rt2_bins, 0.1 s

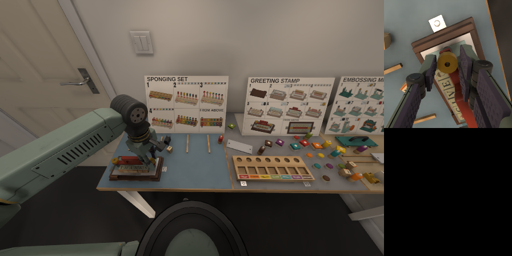R 503 163 87, 0 0 -100, -91 40 0, 28. Base. Head 0 46. Camera 237 0 541, 70 0 -72, 0 -100 0

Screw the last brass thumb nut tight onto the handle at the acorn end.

0 128 128 128 128 127 173 195 128 128 128 128 128
